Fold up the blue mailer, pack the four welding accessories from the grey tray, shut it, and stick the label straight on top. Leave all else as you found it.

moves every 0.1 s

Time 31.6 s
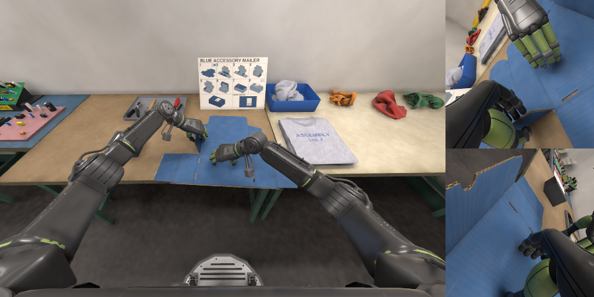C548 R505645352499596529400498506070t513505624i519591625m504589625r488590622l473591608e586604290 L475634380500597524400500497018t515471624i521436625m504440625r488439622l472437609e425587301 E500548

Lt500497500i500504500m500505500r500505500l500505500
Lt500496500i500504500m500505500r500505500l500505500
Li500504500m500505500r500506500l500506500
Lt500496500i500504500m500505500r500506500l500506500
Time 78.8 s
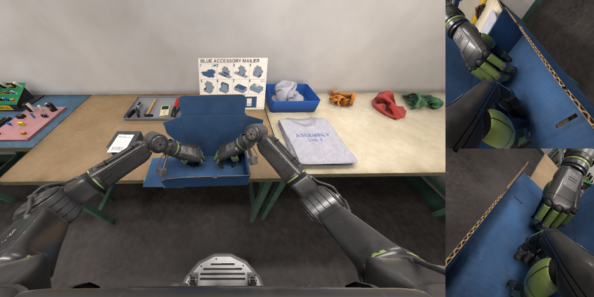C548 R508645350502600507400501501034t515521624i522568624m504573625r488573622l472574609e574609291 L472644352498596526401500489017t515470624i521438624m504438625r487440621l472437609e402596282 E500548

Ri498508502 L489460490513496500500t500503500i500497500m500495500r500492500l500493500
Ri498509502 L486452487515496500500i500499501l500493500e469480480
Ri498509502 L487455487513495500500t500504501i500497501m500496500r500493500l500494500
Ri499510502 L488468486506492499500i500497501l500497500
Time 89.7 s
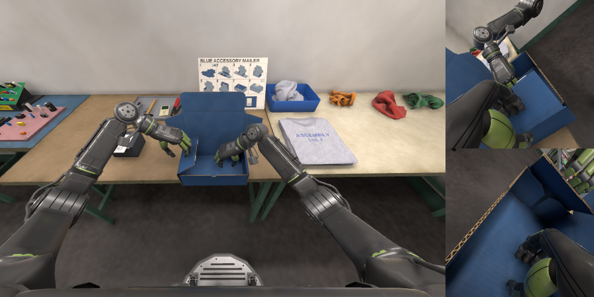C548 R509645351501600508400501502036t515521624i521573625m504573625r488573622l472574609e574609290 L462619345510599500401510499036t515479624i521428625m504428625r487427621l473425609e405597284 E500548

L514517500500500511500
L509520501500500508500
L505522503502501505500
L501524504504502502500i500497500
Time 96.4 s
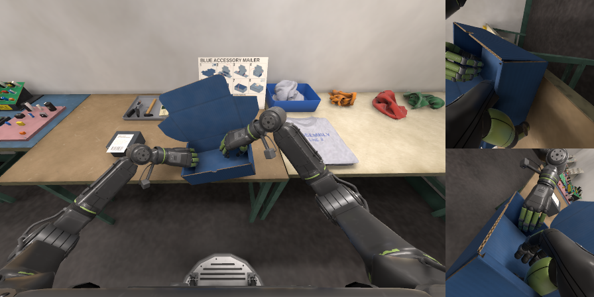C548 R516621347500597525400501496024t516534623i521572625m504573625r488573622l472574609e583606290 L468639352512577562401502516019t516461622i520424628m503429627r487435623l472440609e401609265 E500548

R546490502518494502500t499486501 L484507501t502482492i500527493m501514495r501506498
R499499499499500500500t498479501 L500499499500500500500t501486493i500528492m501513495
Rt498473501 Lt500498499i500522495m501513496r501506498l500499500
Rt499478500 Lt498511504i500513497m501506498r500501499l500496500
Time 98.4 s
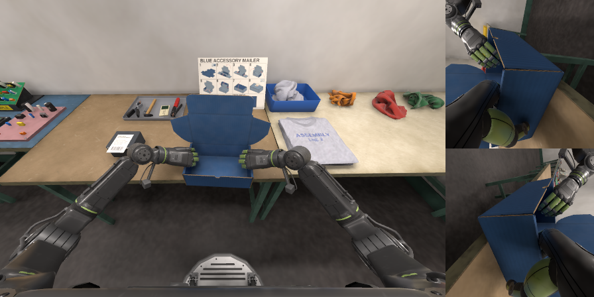C548 R534639349495578562400501491036t515521624i521572625m504573625r488573622l472575609e601615264 L468638352511577562401502516006t515463624i521441625m504442625r487443622l473443609e401609265 E500548

R500503500 Lt500496499
R500499499501500500500
Rt500505500i500495500m500495500r500495500l500495500 Lt500492497i500504499m500502499r500502499
Lt501482493i499509497m501505498r501503499
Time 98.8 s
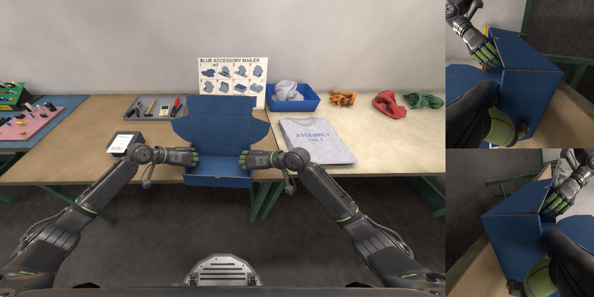C548 R534640349495577563400501491031t515524624i521570625m504570625r488570622l472573609e601616264 L468638352511577562401502516006t515463624i521442625m504442625r487444622l473444609e401609265 E500548

Ri500495500m500495500r500495500l500495500 Lt503473488i499515495m501507497r501504498
Rt500504500i500495500m500495500r500495500l500495500 Li499515494
Rt500504500i500495500m500495500r500495500l500495500 Lt503474488m500507497r500504498l500502499
Rt500504500i500495500m500495500r500495500l500494500
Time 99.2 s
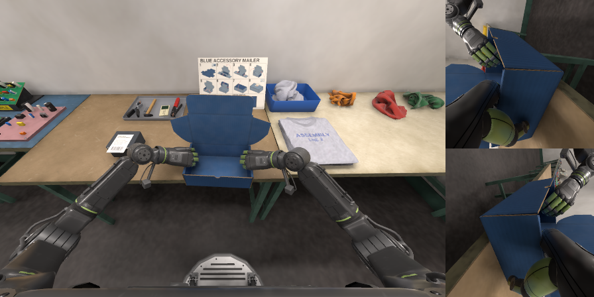C548 R534640349495577563400501491020t515529624i521564626m504564625r488564622l472567609e601616264 L468638352511577562401502516004t516461623i521442625m504443624r488444621l472444609e401609265 E500548

Rt500504500i500499500m500495500r500495500l500494500 Lt502474488
Rt500504500m500495500r500495500l501494500 Ll501501500
Rt500504500m500495500r500494500l501494500
Rt500504500m500500499r500494500l500494500
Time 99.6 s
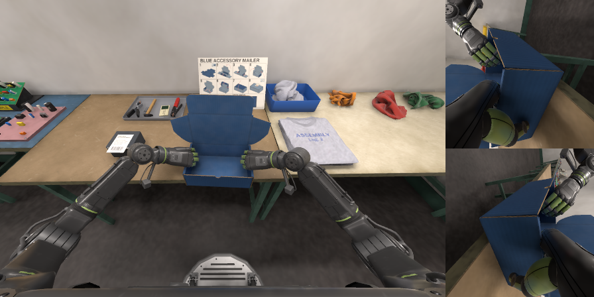C548 R534639349495577563400501491013t515533624i521564626m504560626r488558622l473559609e601616264 L468638352511577562401502516004t516461623i521442625m504443625r487444621l473444609e401609266 E500548

Rt500504500m500501499r500499499l500495500
Rt500505500l500495500
R501499500t500505500l500499500
Rt500505500
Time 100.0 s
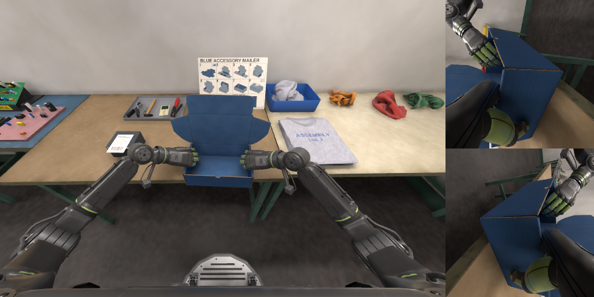C548 R534639349495577563400501490009t515538625i521564625m504561625r487559622l472556610e601616264 L468638352511577562401502516004t516461623i521442625m504443625r487444621l473444609e401609266 E500548

Rt500505500
Rt500507498i500496499m500498500l501503499
Rt502518492i499490497m500495498r500498499
Rt503527486i499484495m501492497r500496499l501501499
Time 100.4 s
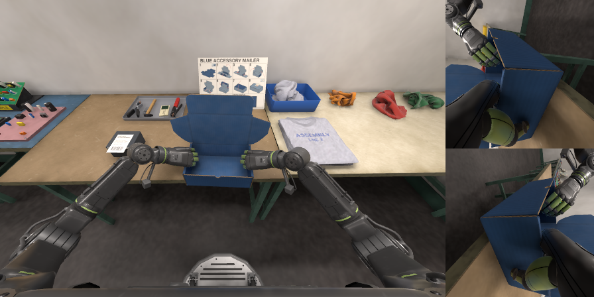C548 R534640349495577563400501490004t515542624i521562625m504561625r487559621l473559609e601616264 L468638352511577562401501516004t516461623i521442625m504443625r487444621l473444609e401609266 E500548

Rt503527485i499484494r501495498l500499500
Rt503527486i500484494m501491496l500499500
Rt503526487r501495498
Rm500492497l500499500
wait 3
R500498498
hold
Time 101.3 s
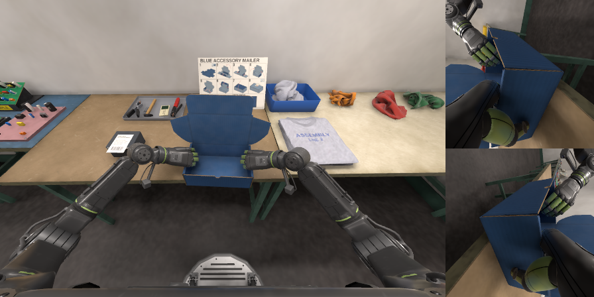C548 R534639349495577563400501490003t516542624i522561625m504560625r488558621l473558609e601616264 L468638352511577562401502516004t516461623i521442625m504443625r487444621l473444609e401609265 E500548

Rl501498500
R500498499
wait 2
R500498499 L500497498
R500496499 L500495498
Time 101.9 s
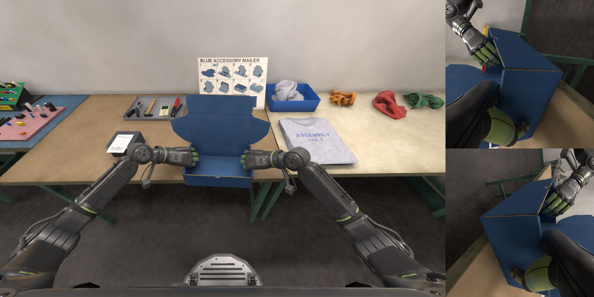C548 R534639349495577563400501490003t516542624i522561625m504560625r488558621l473557609e601616264 L468638352511577562401502516004t516461623i521442625m504443625r487444621l473444609e401609265 E500548

R501494499 L500494499
R501494499 L500494500
R500495499 L500496499
L500497499
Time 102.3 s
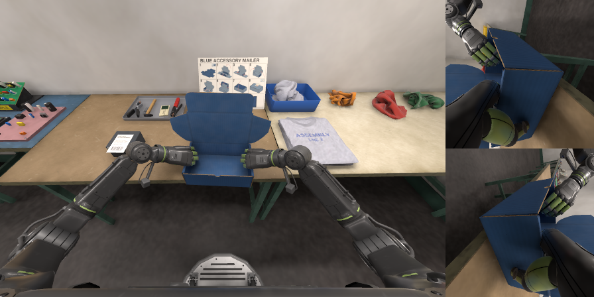C548 R534637349495577563400501490003t516542624i522561625m504560625r488558621l473557610e602615264 L468636352511577562401501516004t516461623i521442625m504443625r487444621l473444609e401609266 E500548

hold
hold
hold
Lt501475489i499515494r501505498l500502499 B502503497
Rt502526487l501499499 B509512487
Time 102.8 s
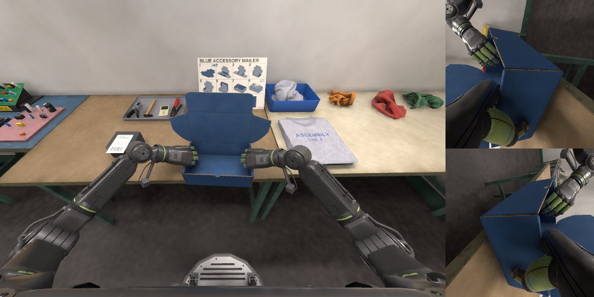C548 R533637349495577563400501490003t516542624i522561625m504560625r488558621l473557610e601615265 L468636352511577562401501516004t515461623i520442625m504443624r488444621l472444609e400609266 E500548

B518523475
R497500502 B526532464
B532540456
B537545450
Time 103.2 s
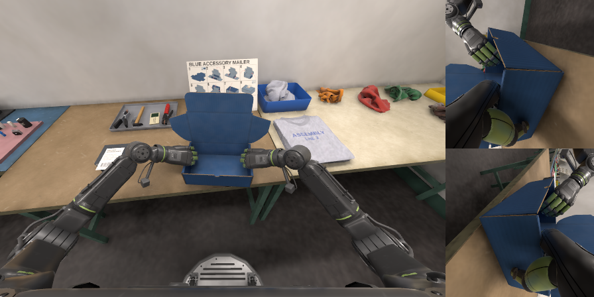C548 R533637349495577563400501490003t516542624i522561625m504560625r488558621l474558609e603615265 L468636352511577562401501516004t515461624i520442625m504443624r488444621l472444609e402609262 E500548

R500500500500501501500 B539547447
B537546448
R502499499 B534542453
B529535460
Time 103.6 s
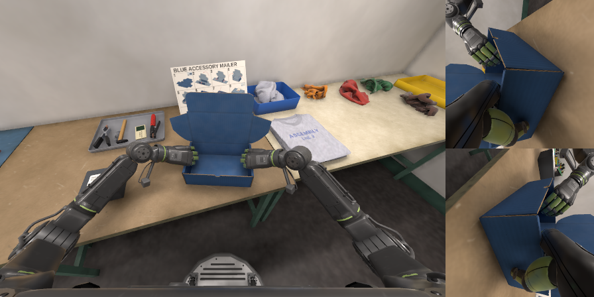C548 R534637348495577563400501491003t516542624i522561625m504560625r488558621l473558609e604615264 L469636352512578562401502516004t515461624i520442625m504443624r488444621l472444609e403609263 E500548

Rt501525488 B522526470
B513516481
hold
hold
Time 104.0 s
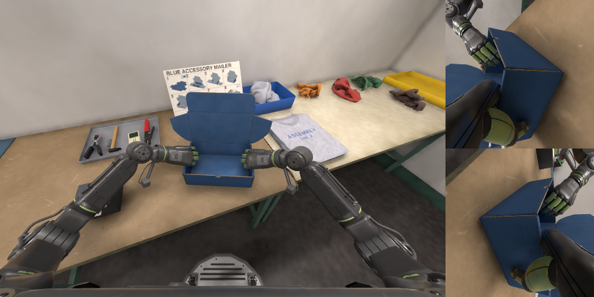C548 R535637348495577563400500491004t516542624i522561625m504560625r488558621l473558609e603615262 L469636351511578562401502516004t515461624i520442625m504443624r488444621l472444609e402608265 E500548

hold
hold
R498500502499500500500
hold
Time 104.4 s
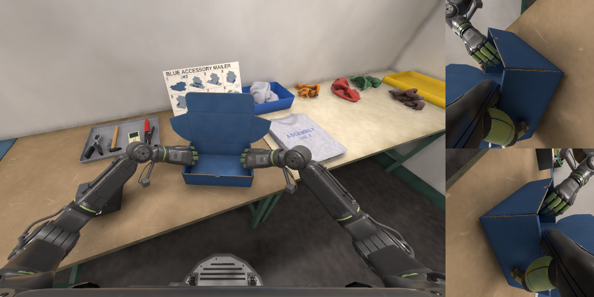C548 R534637349494578563400500491004t516542624i522561625m504560625r488558621l473558609e602615264 L468636352511577562401501516004t515461624i520442625m504443624r488444621l472444609e401609266 E500548

hold
hold
R497499500 L497499500l502502500
R492501503 L492501503
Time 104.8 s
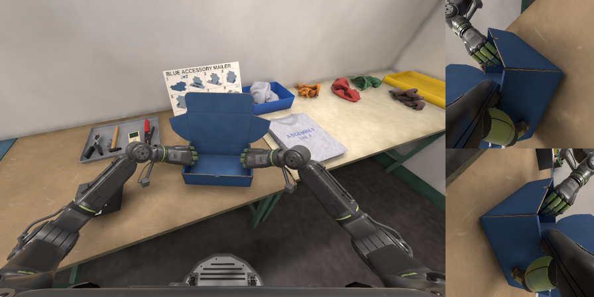C548 R532637349494578563400500491004t516542624i522561625m504560625r488558621l473558609e601615265 L467636352511577562401501516004t515461624i520442625m504443624r488444621l473444609e400609266 E500548

R491502504 L491502504
R493502503 L493502503
R496502501 L496502501
R498502500t501519492i499489496m500494497r500497499l500499500 L498502500500500500500t501481492i500512495m500505498r500503499l501502499
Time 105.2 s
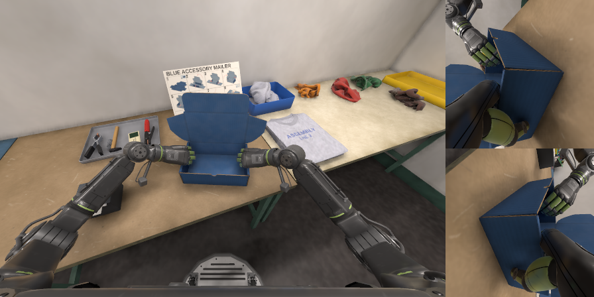C548 R530639351495578563400500491004t516542624i522561625m504560625r488558621l473558609e599616266 L464638354511577562401502516004t515461624i520442625m504443624r488444621l473445609e400608266 E500548

R500501499t500507498i499496499m500498499r500499500 Lt500493498i500504499m500502500r500501500l500501500
R500500499500500500500t500499500i500501500m500501500r500501500l500501500 L500500499t500501500i500499500m500499500r500499500l500499500
R501498499t500497500i500503500m500503500r500503500l500502500 L500499499t500503500i500497500m500497500r500497500l500497500
R501496498498501500500t500500499i501500500m500501500r500501500l500501500 L500498498499499500500t500500499i500500499m500500499r500500499l501499500
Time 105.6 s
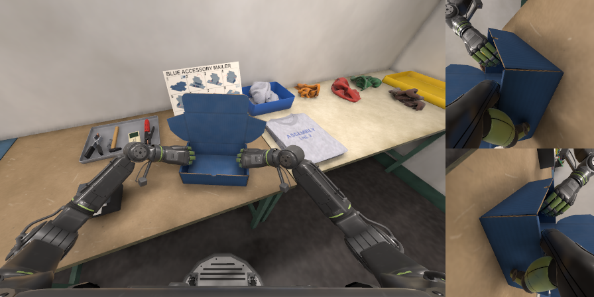C548 R530639350495578562400501491009t516539624i522564625m504562625r488560621l473559609e598616266 L464638354511578562401501516009t515464624i520440625m504441625r487442621l473443609e400608266 E500548

R501492496495503500500t500499500i500501500m500502500r500502500l500503500 L501494497495498501500t500501500i500499500m500498500r500498500l500498500
R502488495491504500500t500492500i500506500m500505500r500506500l500508500 L503489496492497502500t500507500i500494500m500494500r500493500l500492500
R503483494488506500500t499486500i499511499m500509500r500509500l500511500 L504483494489496502500t500512500i500488500m500489500r500491500l499488500
R503478492485508500500t499488500i499510500m500507500r500507500 L504478493485495502500t500508500i500492500m500494500r500493500l501493500
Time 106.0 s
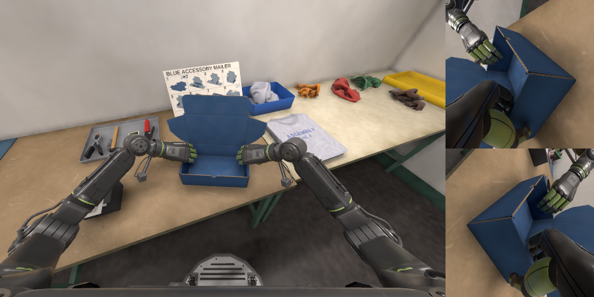C548 R531634348499586550400500498025t515530624i522571625m504569625r488567621l473568609e598614270 L465633352506586551401501511025t515472624i521432625m504433625r487435621l472434609e400606269 E500548

R502473492484508501500t499492500i499502500m500502500l500505500 L503473493484494502500t500506500m500496500r500494500l500493500
R502469493483508501500i500496500 L501470493484493501500
R504469494484509502500i500495500 L496470494484492500500t500502501
R506472494485510503500 L490472495485491500500t500502501m500498501r500498500l500497500
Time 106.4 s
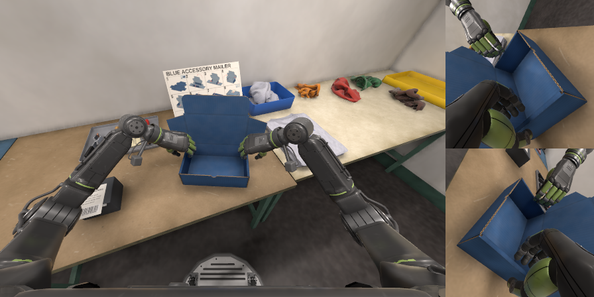C548 R533622345502596528401499512029t515525624i521569625m504569625r488569621l473571609e597609278 L464622348501596530400501500030t515476624i521430625m504431625r487430621l473429609e401600277 E500548

R509477494486511505500 L483476495486489499500
R512482494487511506500 L477481495487487498500t500501500i500499500
R515486494488512506500 L472486496488486498500t500501500
R516488494489513507500 L469488496489486498500t500502500i500498501m500498500r500499500l500499500
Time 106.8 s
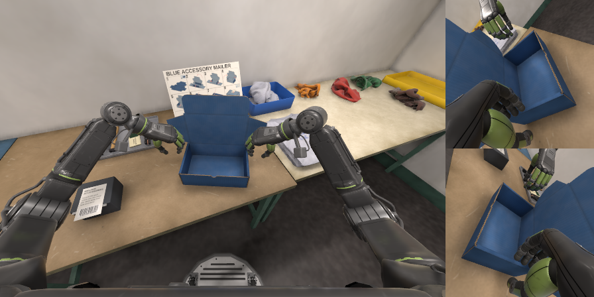C548 R538615342497600509405494530029t515525624i521569625m504569625r488569621l473571609e598606280 L453615346499599511402502480033t515477625i521429625m504430626r487429621l473427609e398595278 E500548

R516489494489513507500e504501495 L468490496490486498500
R517490494489513507500 L467491497490486497500t500502500r500498500l500498500
R517490494489513507500 L465491499492485497500i500499500
R517490494488513507500 L462491502495484498500t500502500m500499500r500498500l500498500
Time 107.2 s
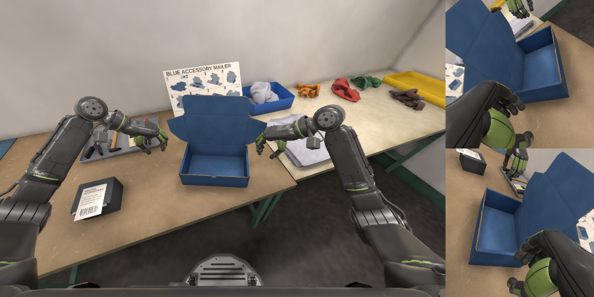C548 R545611339486599494413491549029t515525624i521569625m504569625r488569621l473571609e601607278 L438611345503600498409502459036t515479625i521428626m504428626r487427621l473425609e392591274 E500548

R517490494488513507500 L459492505499484499500t500501500
R517489494490513507500 L456493508502484499500t500502500i500498500m500498500r500498500l500498500
R517489494492513506500 L454494510504483499500
R517489494495514504500 L457494510505484499500
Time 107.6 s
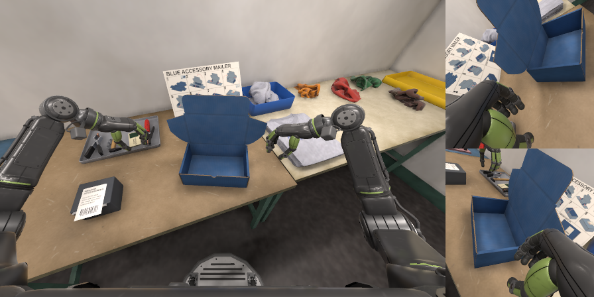C548 R551606336474595484426491567029t515525624i521569625m504569625r488569621l473571609e605606274 L419609349505600502422505437040t515481625i521426626m504426626r487425621l473423610e386588267 E500548

R517488494500514501500 L473496506504490500500
R518487495504515499500
R519488495507516498500
R518488495508516497500
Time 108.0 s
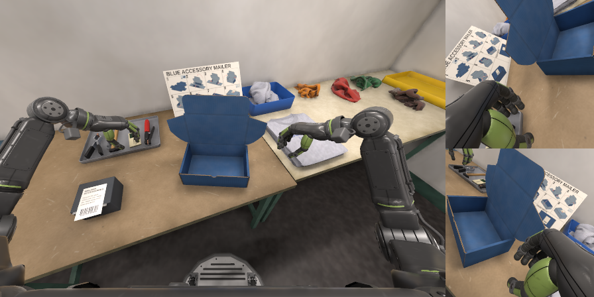C548 R559601335473596497443487581029t515525624i521569625m504569625r488569621l473571609e610606267 L415608351505600505426507433040t515481625i521426626m504426626r487425621l473423610e384587265 E500548

R517487495508516497500 L501499499
R517487495508516497500e506502485
R518487496509516496500e505503486
R517487496509516496500
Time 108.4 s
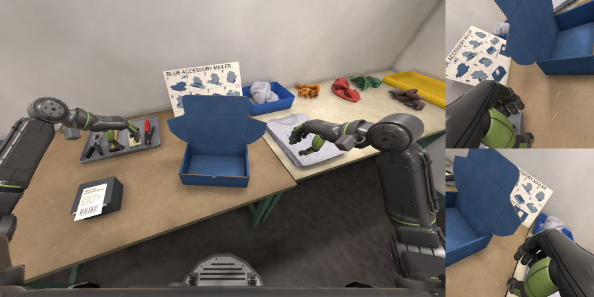C548 R567596335480597515464478591029t515525624i521569625m504569625r488569621l473571609e614607260 L415608351505600505426507433040t515481625i521426626m504426626r487425621l473423610e384587265 E500548

R517488495508516497500
R517488495508516497500
R517487495509516496500
R517487496509516496500
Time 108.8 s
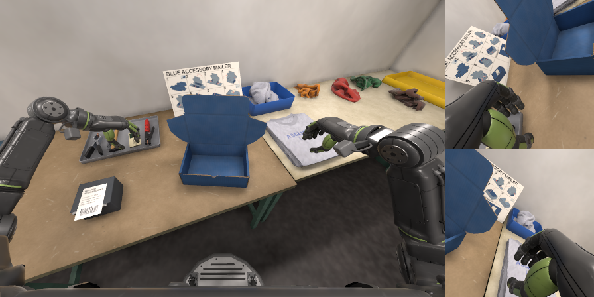C548 R574590334491594532485467593029t515525624i521569625m504569625r488569621l473571609e615607255 L415608351505600505426507433040t515481625i521426626m504426626r487425621l473423610e384587265 E500548

R517488496508516497500
R516489496508515497500
R510493497505509498500
hold
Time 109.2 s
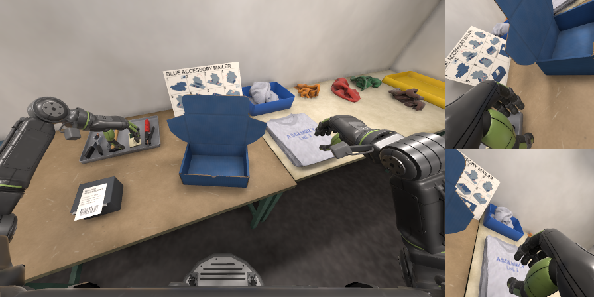C548 R580587333500591541500459591029t515525624i521569625m504569625r488569621l473571609e616608253 L415608351505600505426507433040t515481625i521426626m504426626r487425621l473423610e384587265 E500548

hold
R500499499
hold
Le494490497
Le489480495
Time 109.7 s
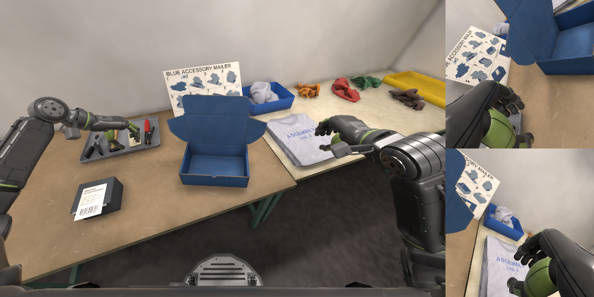C548 R580587333500591541500459591029t515525624i521569625m504569625r488569621l473571609e616608253 L415608351505600505426507433040t515481625i521426626m504426626r487425621l473423610e383585265 E500548

L500498499e489478495
Le491480496
Le492480496
Le493480497
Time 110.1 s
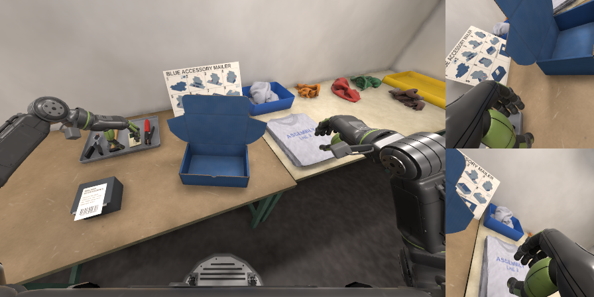C548 R580587333500591541500459591029t515525624i521569625m504569625r488569621l473571609e616608253 L415608351505600505426507434040t515481625i521426626m504426626r487425621l473423610e379576263 E500548

Le495483498
L499499499e496486498
Le496484498
Le496483498
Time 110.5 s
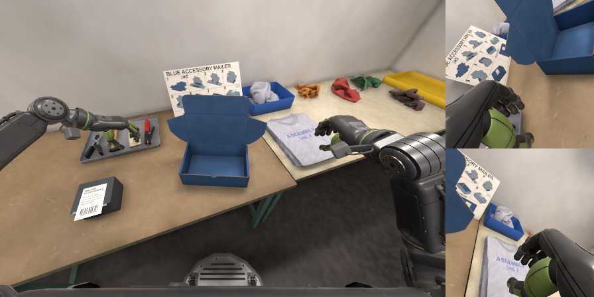C548 R580587333500591541500459591029t515525624i521569625m504569625r488569621l473571609e616608253 L415608351505600505426507434040t515481625i521426626m504426626r487425621l473423610e377569262 E500548

Le497485498
Le498487499
hold
hold
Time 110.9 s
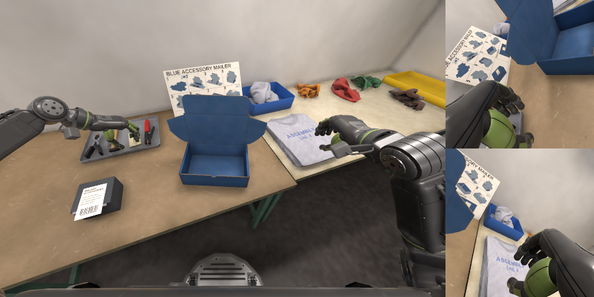C548 R580587333500591541500459591029t515525624i521569625m504569625r488569621l473571609e616608253 L415608351505600505425507434040t515481625i521426626m504426626r487425621l473423610e376563262 E500548

hold
L500498499 B500502498
B499509492
B497520484
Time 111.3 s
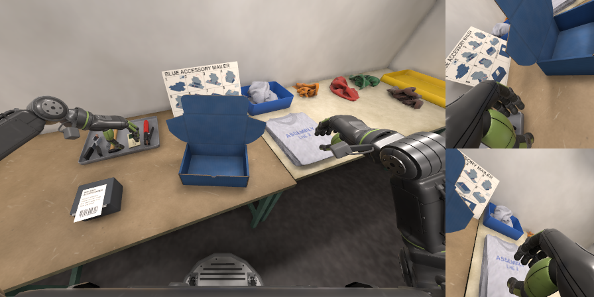C548 R580587333499591541500459591029t515525624i521569625m504569625r488569621l473571609e615608254 L414608351505600504425506434040t515481625i521426626m504426626r487425621l473423610e375563261 E500548

B496530475
B496539468
B495547462
B495553457
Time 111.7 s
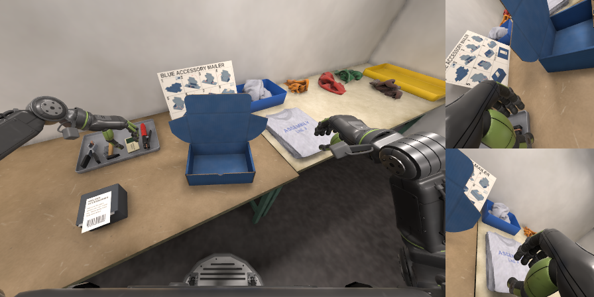C548 R580587333500591541500459591029t515525624i521569625m504569625r488569621l473571609e617608256 L414608351505600505426507434040t515481625i521426626m504426626r487425621l473423610e378563260 E500548

B495557452
B494560450
B494561450
B494559451
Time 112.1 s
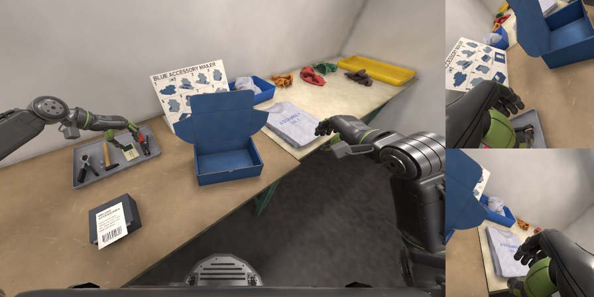C548 R580587333500591541500459591029t515525624i521569625m504569625r488569621l473571609e618608256 L415608351505600505425507434040t515481625i521426626m504426626r487425621l473423610e379563260 E500548

B495556453
B495552457
B495546462
B496538468
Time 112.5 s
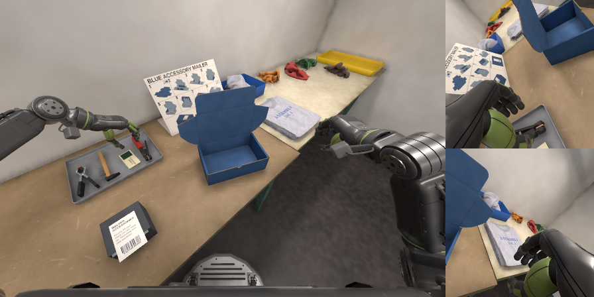C548 R580587333500591541500459591029t515525624i521569625m504569625r488569621l473571609e618608255 L415608351505600504425507434040t515481625i521426626m504426626r487425621l473423610e379563261 E500548

B497529476
B498519484
B499509493
hold
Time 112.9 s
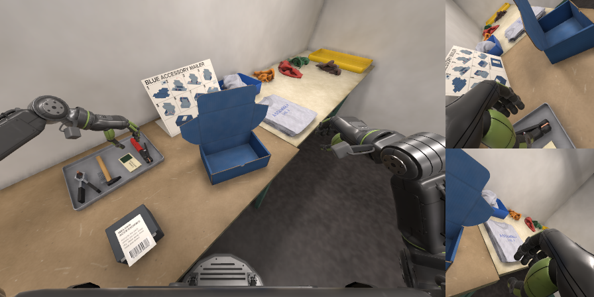C548 R581587333500591541500459591029t515525624i521569625m504569625r488569621l473571609e617608253 L416608351505600504425507434040t515481625i521426626m504426626r487425621l473423610e377563262 E500548

hold
hold
hold
hold
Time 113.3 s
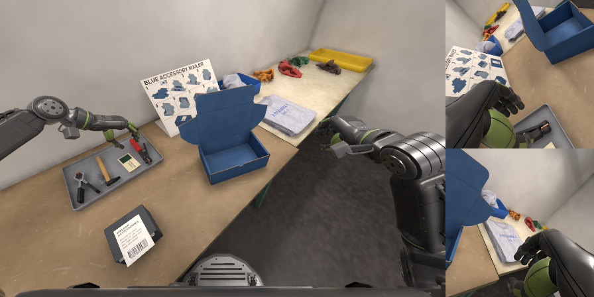C548 R580587333500591541500459591029t515525624i521569625m504569625r488569621l473571609e615608253 L415608351505600505425507434040t515481625i521426626m504426626r487425621l473423610e376563262 E500548

hold
hold
hold
E506500
E525498
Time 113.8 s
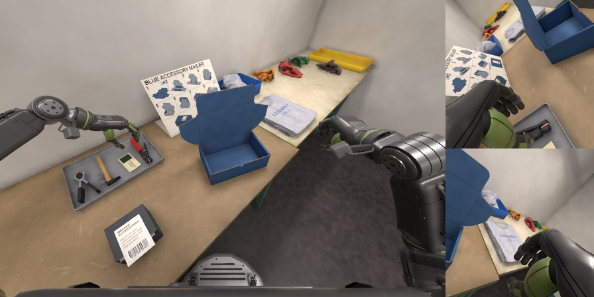C548 R580587333500591541500459591029t515525624i521569625m504569625r488569621l473571609e616608253 L415608351505600504425507434040t515481625i521426626m504426626r487425621l473423610e376563262 E500548

E551495
E568492
E565493
hold
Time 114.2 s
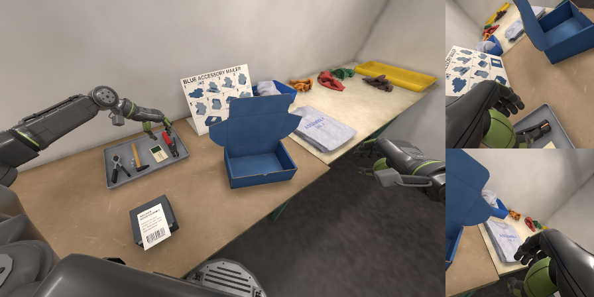C547 R603587312510591539522459589029t515525624i521569625m504569625r488569621l473571609e618608225 L447609368506600503412507454040t515481625i521426626m504426626r487425621l473423610e388564291 E514546

hold
hold
hold
hold
hold
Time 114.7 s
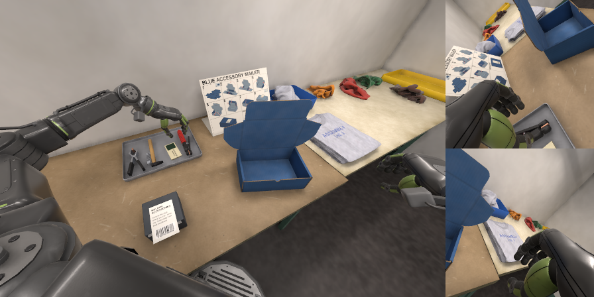C546 R608587304512591539528459587029t515525624i521569625m504569625r488569621l473571609e618609217 L457609372506600503409507460040t515481625i521426626m504426626r487425621l473423610e392564299 E518546

hold
L481506505
L462512510501501501500
L454515512501501502500
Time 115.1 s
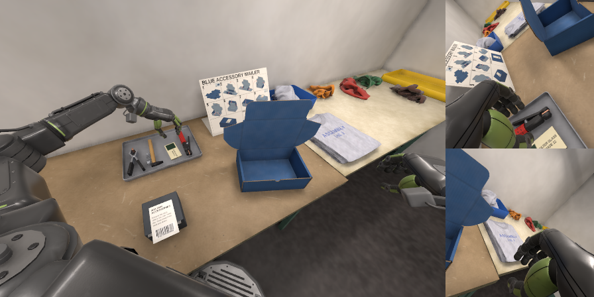C546 R608587304512591539528459587029t515525624i521569625m504569625r488569621l473571609e618609217 L446612375505600503408506461040t515481625i521426626m504426626r487425621l473423610e391564298 E518546

L455515512501502502500
L455516512501502502500
L456516512501501502500
L458516511501501502500
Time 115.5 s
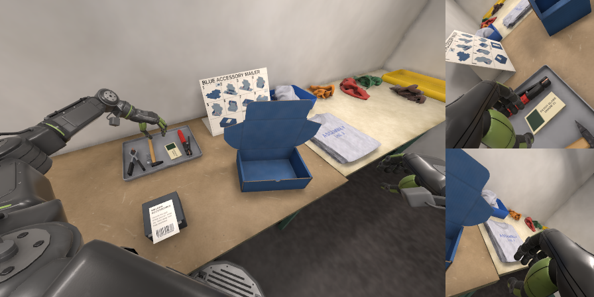C546 R608587304512591539528459587029t515525624i521569625m504569625r488569621l473571609e618609217 L427620381503600504407504463040t515481625i521426626m504426626r487425621l473423610e393567299 E518546

L461518510501501502500
L467522509
L473523507501500501500
L485514504
